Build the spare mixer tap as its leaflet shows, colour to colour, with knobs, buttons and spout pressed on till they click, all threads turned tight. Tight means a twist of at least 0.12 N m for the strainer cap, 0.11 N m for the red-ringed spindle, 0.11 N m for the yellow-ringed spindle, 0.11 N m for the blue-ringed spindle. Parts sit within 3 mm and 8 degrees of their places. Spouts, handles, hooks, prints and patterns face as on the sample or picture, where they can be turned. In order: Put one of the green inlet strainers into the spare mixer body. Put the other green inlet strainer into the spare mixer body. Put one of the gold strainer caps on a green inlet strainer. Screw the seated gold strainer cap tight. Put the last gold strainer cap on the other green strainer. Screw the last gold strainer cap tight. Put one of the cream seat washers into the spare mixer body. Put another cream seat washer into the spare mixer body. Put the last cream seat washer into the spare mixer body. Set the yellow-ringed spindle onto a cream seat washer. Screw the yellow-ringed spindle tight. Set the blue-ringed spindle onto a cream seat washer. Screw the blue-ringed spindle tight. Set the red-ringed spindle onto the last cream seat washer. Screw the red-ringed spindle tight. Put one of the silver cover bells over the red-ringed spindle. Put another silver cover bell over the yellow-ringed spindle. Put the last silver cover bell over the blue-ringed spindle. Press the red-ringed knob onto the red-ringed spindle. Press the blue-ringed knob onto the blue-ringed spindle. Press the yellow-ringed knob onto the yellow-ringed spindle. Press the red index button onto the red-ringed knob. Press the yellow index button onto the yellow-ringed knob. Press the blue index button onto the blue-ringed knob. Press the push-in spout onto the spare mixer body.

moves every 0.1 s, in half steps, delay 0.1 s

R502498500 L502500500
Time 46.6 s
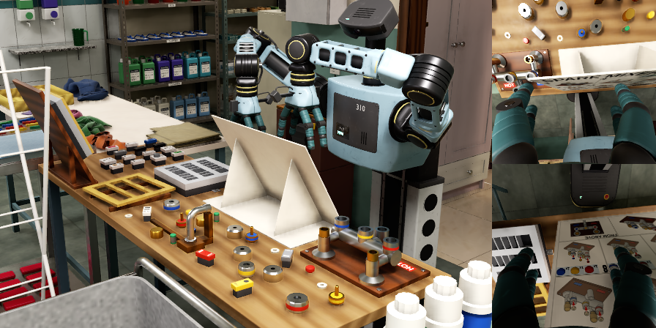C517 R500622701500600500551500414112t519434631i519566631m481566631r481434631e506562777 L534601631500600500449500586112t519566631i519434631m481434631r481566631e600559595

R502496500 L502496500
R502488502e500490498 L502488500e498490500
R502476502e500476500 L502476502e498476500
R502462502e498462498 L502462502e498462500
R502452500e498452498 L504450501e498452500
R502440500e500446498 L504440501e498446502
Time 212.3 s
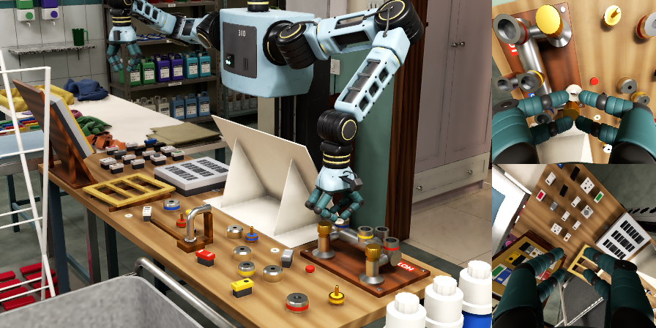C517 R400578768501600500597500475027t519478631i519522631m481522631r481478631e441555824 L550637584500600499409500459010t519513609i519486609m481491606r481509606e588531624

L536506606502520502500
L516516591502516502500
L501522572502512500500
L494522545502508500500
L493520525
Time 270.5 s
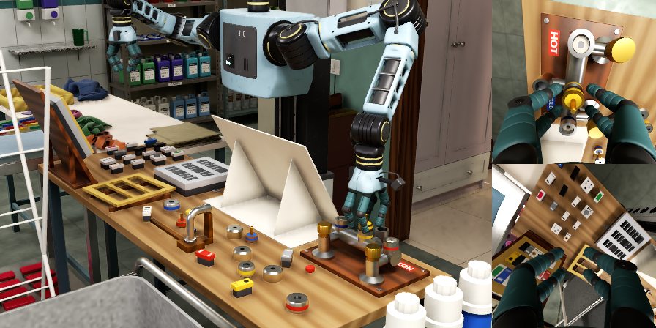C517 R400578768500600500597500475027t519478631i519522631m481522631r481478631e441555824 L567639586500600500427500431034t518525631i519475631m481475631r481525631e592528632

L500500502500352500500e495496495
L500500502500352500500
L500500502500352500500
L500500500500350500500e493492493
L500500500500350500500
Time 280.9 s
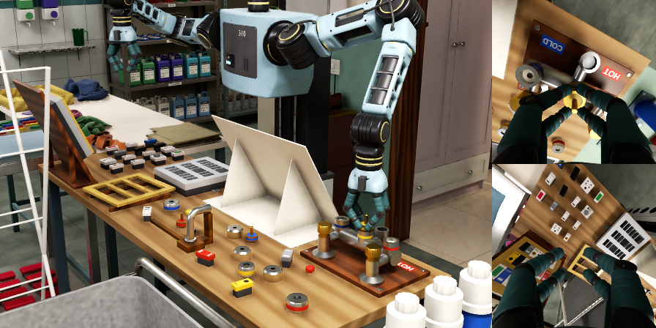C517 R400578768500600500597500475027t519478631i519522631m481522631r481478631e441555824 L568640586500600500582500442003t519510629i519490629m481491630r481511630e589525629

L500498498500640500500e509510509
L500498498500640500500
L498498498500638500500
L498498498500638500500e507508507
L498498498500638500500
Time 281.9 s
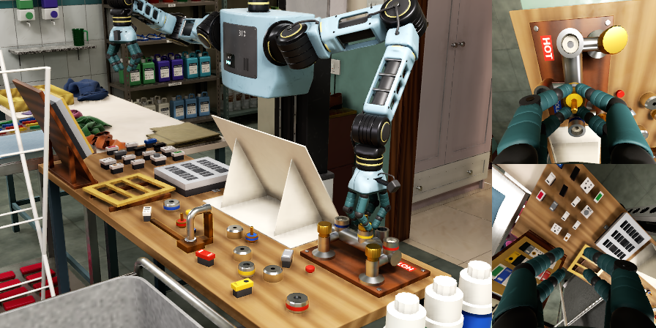C517 R400578768500600500597500475027t519478631i519522631m481522631r481478631e441555824 L568640586500600500410500457003t519509629i519490629m481491630r481511630e592529632

L498498500498638500500
L498498500500640500500
L498498500500640500500e505506505
L498498500500640500500
L498498500500630500500
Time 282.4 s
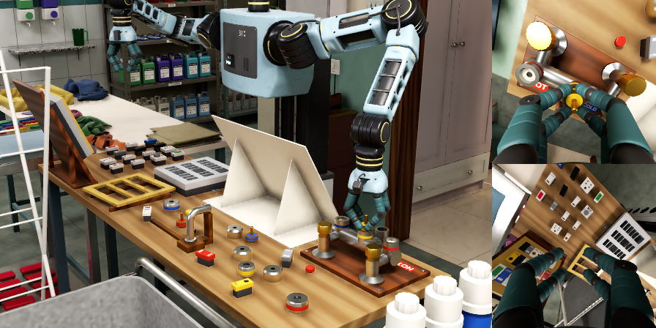C517 R400578768500600500597500475027t519478631i519522631m481522631r481478631e441555824 L568640586500600500417500556003t519509629i519490629m481491630r481511630e593530632

L498498500500592500500
L498496500500550500500
L496496501e505504507
Le505504507
Lt498491495m500515491r500481489
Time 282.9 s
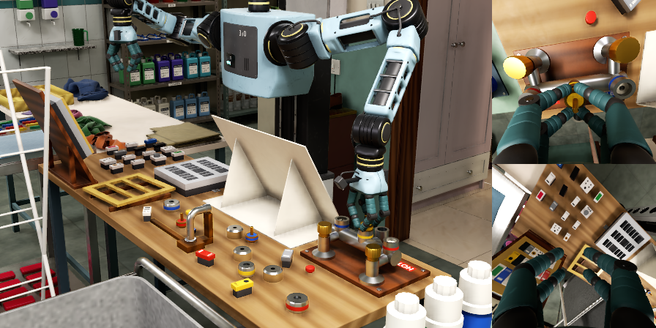C517 R401578768500600500597500475027t519478631i519522631m481522631r481478631e441555824 L568640586500600500455500589002t521507629i519489629m481495628r481510630e593530633

Li500519491m500514492r500481490
Lt498492496r500482491
Lt498498498i500511495m500506496r500490495
Lt498509502i500497500m500491501r500504500
Lt498517502i500486501m500481502r500515501
Lt498519503i500485502m500478503r500516502
Lt498520502i500486501m500478502r500517501
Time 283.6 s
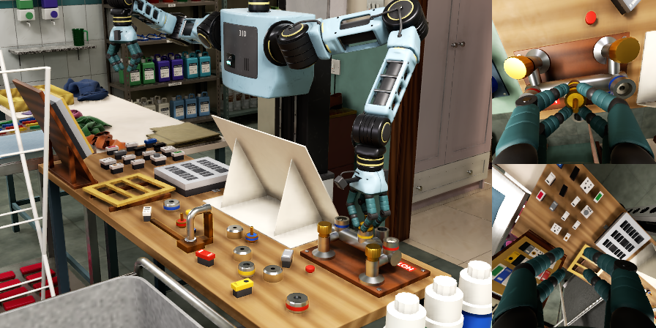C517 R401578768500600500597500475027t519478631i519522631m481522631r481478631e441555824 L568640585500600500455500589009t521511629i519486630m481491629r481513630e594531633

Lt499508501i500493501m500490501r500509501
Lt499501500i500498500m500498500r500503500
Lr500499500
L502494500t500498500
L500482500
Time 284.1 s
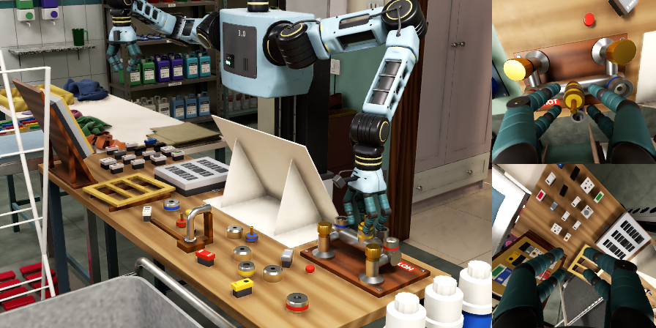C517 R400578768500600500597500475027t519478631i519522631m481522631r481478631e441555824 L567639586500600500456500590037t518527631i519473631m481473631r481527631e594531633

L496464501r500499500
L492448499
L478438499t500495499i500508499m500507499r500493499
L459436495t500497500i500503500m500503500r500497500
L431448495t500493498i500510498m500509498r500490498
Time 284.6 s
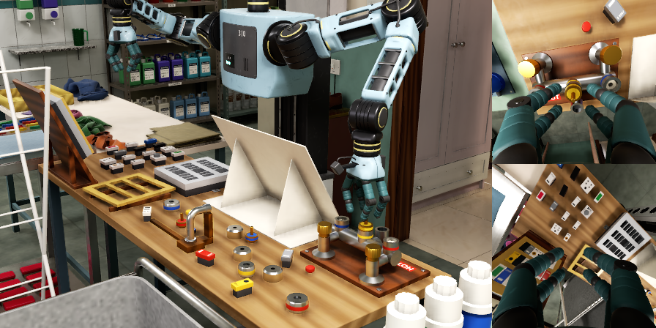C517 R400578768500600500597500475027t519478631i519522631m481522631r481478631e441555824 L565630585500600500455500590032t519524631i519476631m481476631r481524631e594528637

L406464492t500500501i500499500m500499500r500501500e488504469
L386488493t500501500r500501500
L374506494i500496501m500497501
L369520501
L368528509
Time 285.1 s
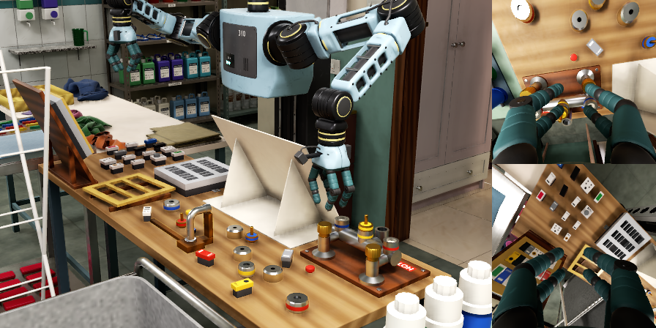C517 R400578768500600500597500475027t519478631i519522631m481522631r481478631e441555824 L546625584501600500455500590029t519523631i519477631m481477630r481522631e591528629

L374532522500502502500
L380536536500506502500
L388540553500518502500
L396544570500532502500
L408548583498550502500
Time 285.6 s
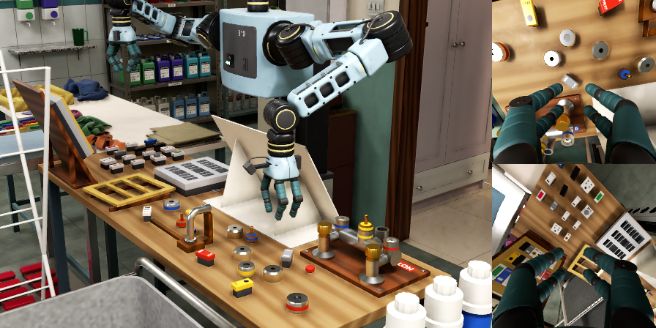C517 R400578768500600500597500475027t519478631i519522631m481522631r481478631e441555824 L516633590501600500461500592031t519524631i519477631m481476631r481523631e579537612

L417550591498564502500
L436552597500576502500
L454554599500580502500
L480554591500576502500
L498550581500566502500
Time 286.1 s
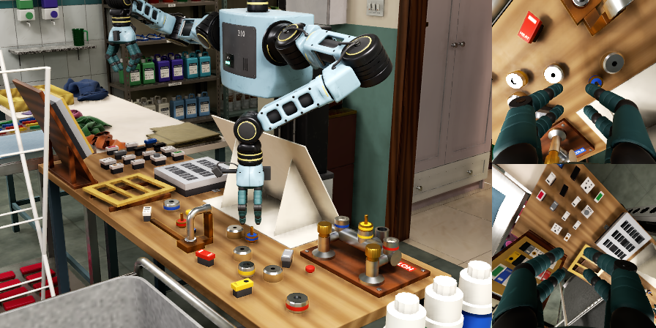C517 R400578768501600500597499475027t519478631i519522631m481522631r481478631e441555824 L501645610500600500511500599031t519524631i519477631m481476631r481523631e567549601

L510538559500550500500
L515528540502534500500
L511516521502518500500
hold
hold
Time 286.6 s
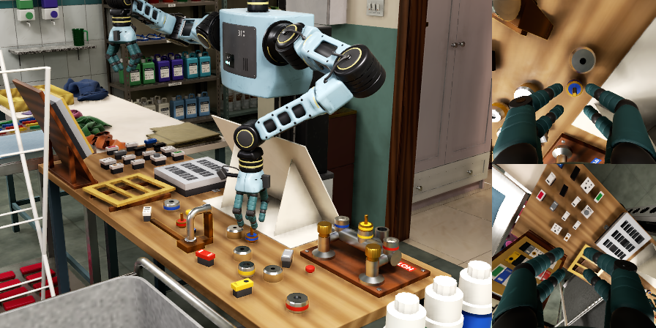C517 R400578768500600500597499475027t519478631i519522631m481522631r481478631e441555824 L502652620500600500540500592031t519524631i519477631m481476631r481523631e562555600

hold
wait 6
L504500499
hold
hold
hold
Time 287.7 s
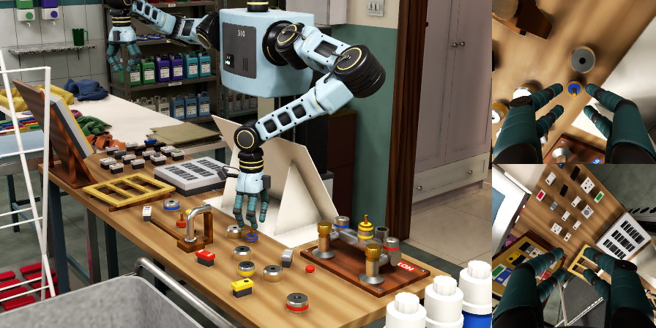C517 R400578768501600500597499475027t519478631i519522631m481522631r481478631e441555824 L502652620500600500540500592031t519524631i519477631m481476631r481523631e563555600

L502512502
L502526502
L502542502500502502500
L502548502
L502542502
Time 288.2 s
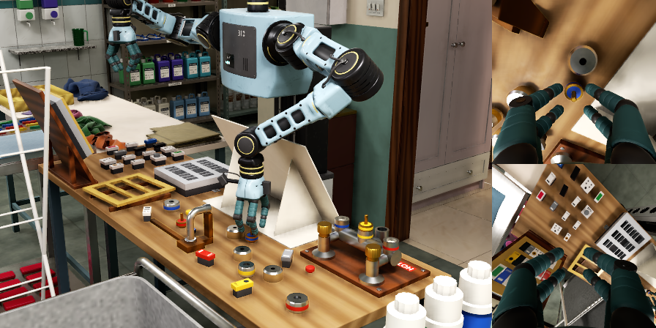C517 R400578768501600500597499475027t519478631i519522631m481522631r481478631e441555824 L502656620500600500541499591031t519524631i519477631m481476631r481523631e561557599

L502530502498500500500
hold
L502506500
hold
Lt500495500i500506500m500505500r500495500
Lt500497500i500502500m500502500r500499500
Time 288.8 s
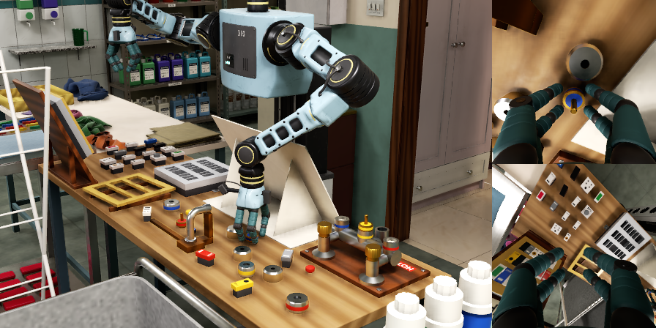C517 R400578768501600500597499475027t519478631i519522631m481522631r481478631e441555824 L502662620500600500541500591031t519524631i519477631m481476631r481523631e559560599

Lt500495499i500510498m500509498r500491498
Lt500496500i500505500m500504500r500496500
Lm500504500
Lt500497501i500503501m500502501r500498501
Lt500496501i500504501m500503501r500497501
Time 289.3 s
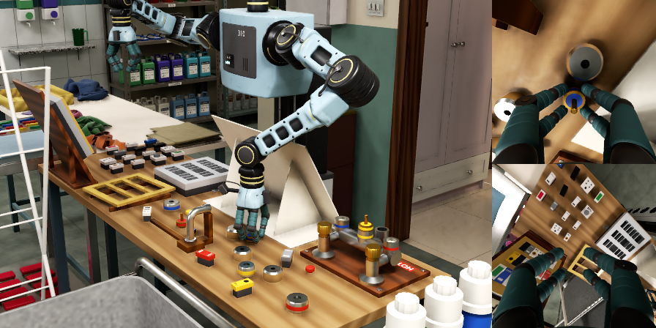C517 R400578768501600500597499475027t519478631i519522631m481522631r481478631e441555824 L502662620500600500541500591017t519517631i519484631m481483630r481517630e559560599

Lt500496500i500503500m500504500
Lt500498500i500503499m500502500r500498500
Lt500495498i500509496m500508497r500492497
Lt500492496i500515493m500513494r500487494
Li500514494
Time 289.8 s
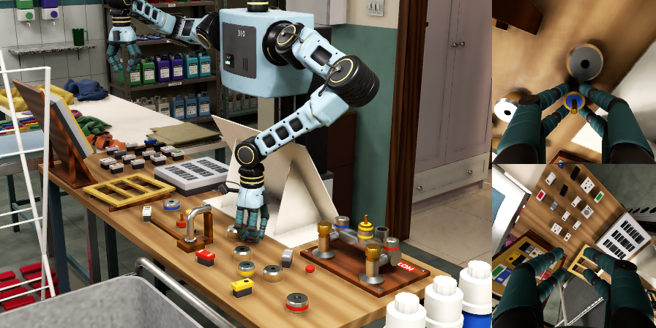C517 R400578768501600500597499475027t519478631i519522631m481522631r481478631e441555824 L502662620500600500541500591011t519514631i519487631m481486631r481514631e559560599

Li500511495
L502496502t500493497i500512495m500511495r500489495
L502492502r500488495
L502482502
L502470500
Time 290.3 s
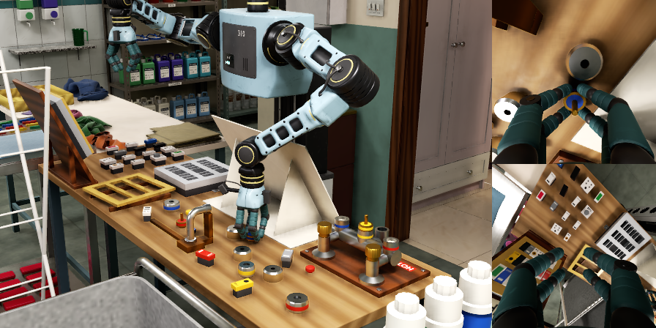C517 R400578768501600500597499475027t519478631i519522631m481522631r481478631e441555824 L502662620500600500541500591005t519511629i519490630m481489629r481512630e559560599

L502458500
L502450502t499493497i500513494m500512495r500487494
L502454502t499492496i500515492m500514493r500485493
L502462500t499490496i500517491m500516492r500483492
Li500518491m500517492r500482492
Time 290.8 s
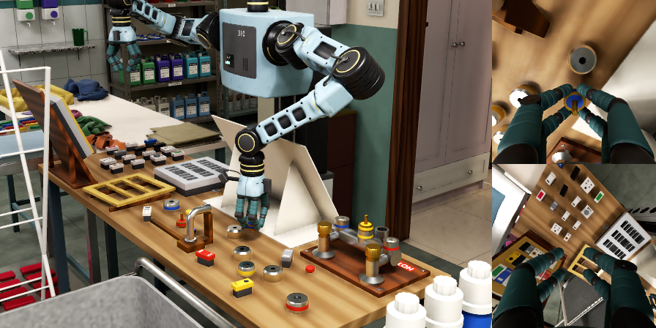C517 R400578768501600500597499475027t519478631i519522631m481522631r481478631e441555824 L503653620500600499541501591004t519511629i519491630m481489629r481512630e562555600

L500490500r500482491
hold
hold
L502498502
L502498500500498500500
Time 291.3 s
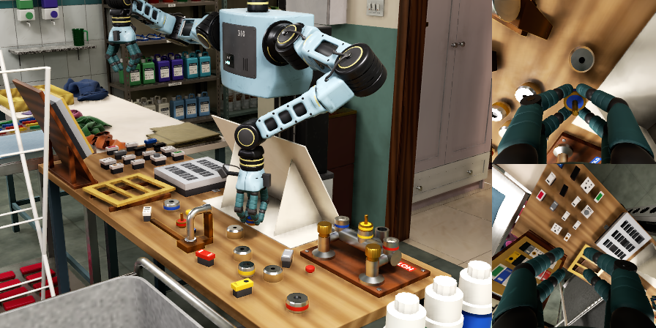C517 R400578768501600500597499475027t519478631i519522631m481522631r481478631e441555824 L502651620500600500541500591003t519511629i519491629m481490629r481512630e563554600

L499496494500488500500
L494494487500472500500
L488488473500448500500
L483482462500424500500
L483476450500400500500
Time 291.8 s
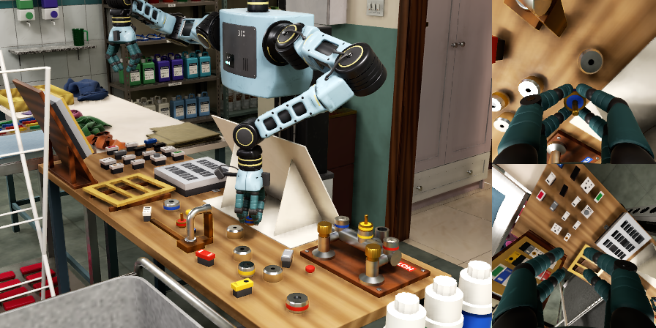C517 R400578768501600500597499475027t519478631i519522631m481522631r481478631e441555824 L501650618500600500527500596003t519511629i519491629m481490629r481512630e563554600

L490474441500382500500
L506472439500372500500
L522472439500366502500
Re502500500 L537472441498366500500e539470521
L549474443498366500500
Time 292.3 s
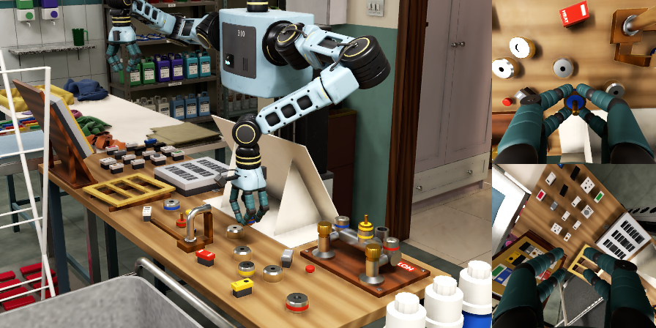C517 R400578768501600500597499475027t519478631i519522631m481522631r481478631e441555824 L501644605500600500437500578003t519511629i519491629m481490629r481512630e566550601

L555474444500366500500
L560476446500366500500
L560474446500366500500
L560474448500366500500
L562474452500364500500e534474532
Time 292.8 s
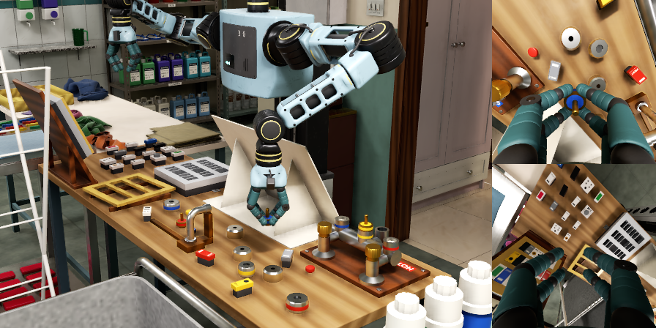C517 R400578768501600500597499475027t519478631i519522631m481522631r481478631e441555824 L512639594499600500400499498003t519511629i519491629m481490629r481512630e575543607

L565474459500364498500e535478534
L571474469500366498500e535478538
L574474478500366498500e536474542
L577474486500366500500e536470548
L578476494500366500500e537470552
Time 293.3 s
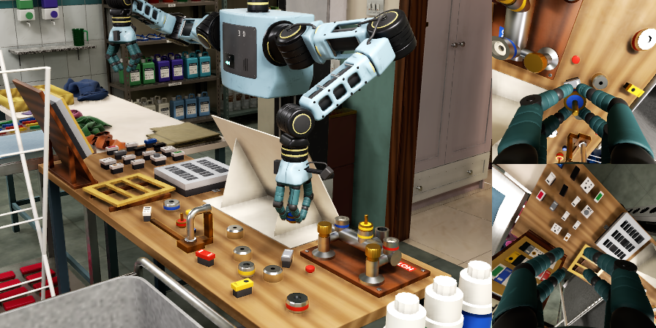C517 R400578768501600500597499475027t519478631i519522631m481522631r481478631e441555824 L527633585500600500458500409003t519511629i519491629m481490629r481512630e582537615

L579476504500366500500e536470556
L578478512500366500500e532472556
L576480522500366500500e530468561
L571484531502366500500e526470559
L564492542502366500500e522472558
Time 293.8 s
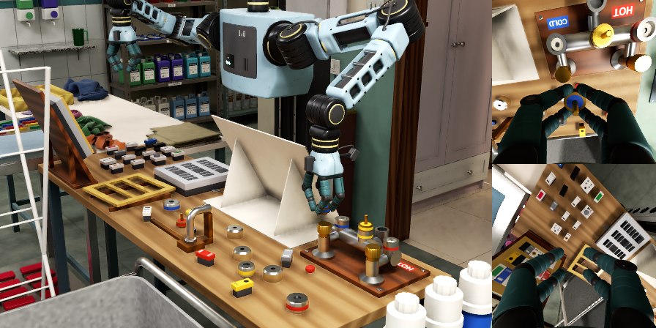C517 R400578768500600500597500475027t519478631i519522631m481522631r481478631e441555824 L544629586499600499554500416003t519511629i519491629m481490629r481512630e590530627

L557500549502366500500e517474554
L547514554500370500500e512482545
L537524554502378500500e508486533
L527532549502396500500e504496518
L517532540502420500500e503502508
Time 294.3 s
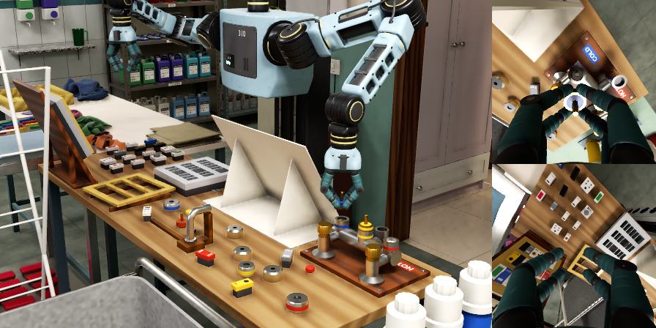C517 R400578768500600500597500475027t519478631i519522631m481522631r481478631e441555824 L554630596499600499599500488003t519511629i519491629m481490629r481512630e594525638

L510528527500448500500
L504522516500470500500
hold
L500506502
hold
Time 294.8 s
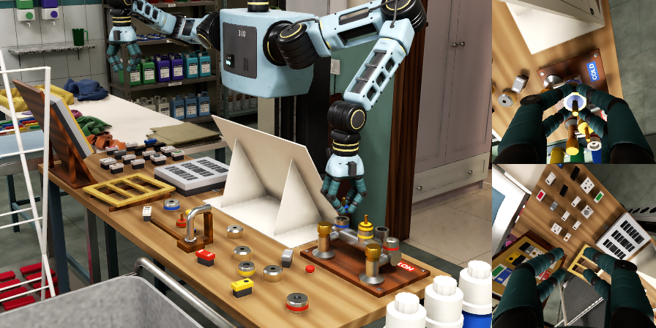C517 R400578768500600500597500475027t519478631i519522631m481522631r481478631e441555824 L557636602500600500596500528003t519511629i519491629m481490629r481512630e594526639

hold
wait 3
L500502500
L500508500
L498514500
L498516500
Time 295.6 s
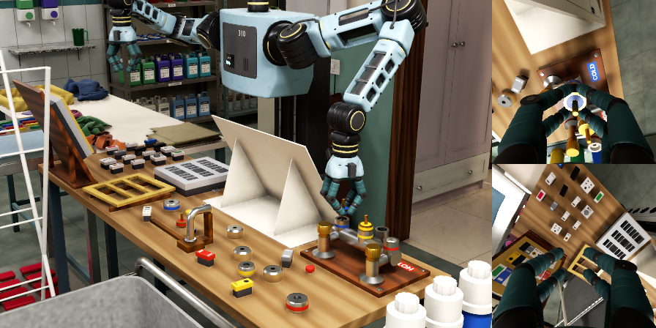C517 R400578768500600500597500475027t519478631i519522631m481522631r481478631e441555824 L556637601500600500596500528003t519511629i519491629m481490629r481512630e594526638

L498514500
L500510500
L500506500
hold
hold
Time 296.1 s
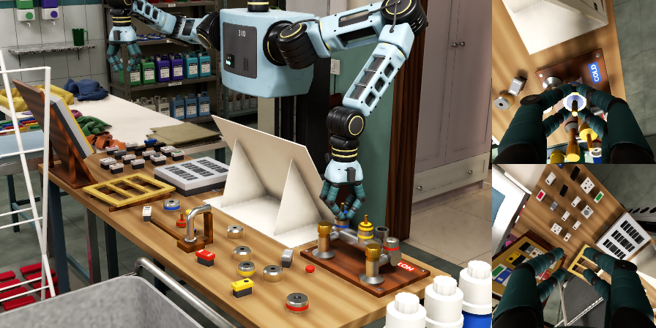C517 R400578768500600500597500475027t519478631i519522631m481522631r481478631e441555824 L556639601500600500596500528003t519511629i519491629m481490629r481511629e594528636

hold
L500502500500546500500
L500502500500592500500t499491496i500515492m500514493r500484493e493490491
L500502500500628500500
L500502500500638500500t499492497i500514493m500513494r500486494
L500502500500642500500e486486484
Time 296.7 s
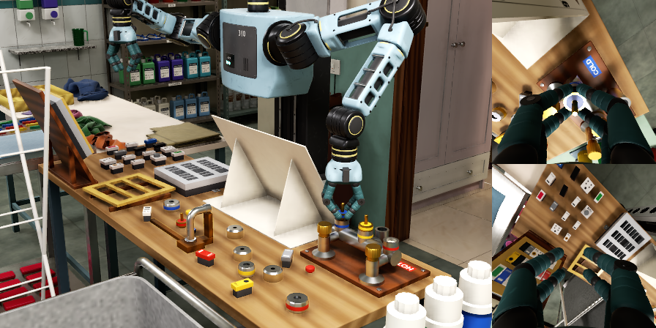C517 R400578768500600500597500475027t519478631i519522631m481522631r481478631e441555824 L556639601500600500600500498003t519511629i519491629m481490629r481511629e593526635

L500502500500642500500m500512494
L500502498500642500500t499493497
L500502498500642500500e486488484
L500502498500642500500
L500502498500640500500e488492487
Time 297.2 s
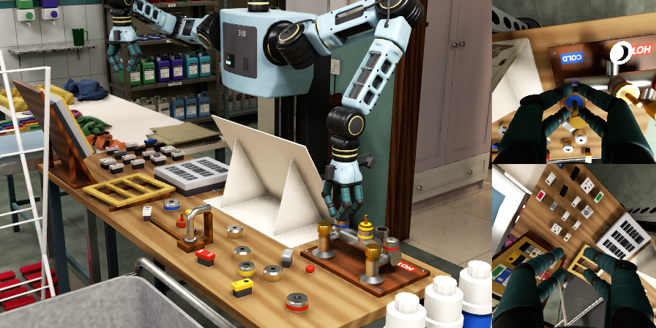C517 R400578768500600500597500475027t519478631i519522631m481522631r481478631e441555824 L556639602500600500548500412004t519511629i519491629m481490629r481511629e589522631

L498502498500640500500
L498502498500640500500i500513494r500487494
L498502498500642500500e486492486
L498502498500642500500
L498502498500642500500
